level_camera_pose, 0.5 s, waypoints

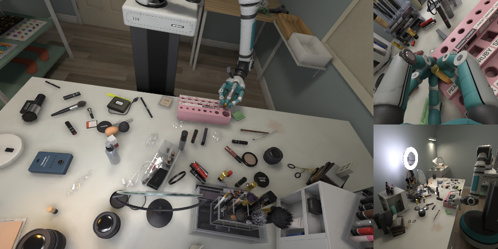R 274 569 570, -41 33 -85, 14 94 30, 18, tips 0 -16 143, 15 -4 142, 14 11 143, -14 11 143, -15 -4 142. Base. Camera 661, 12 80 59, 99 -14 0
R569642393459533415514594530018t500500500i500500500m500500500r500500500l500500500 B500500500

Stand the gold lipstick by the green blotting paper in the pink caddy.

R569643393459534415514594530024t500492503i505497502m500505501r500505501l494497502
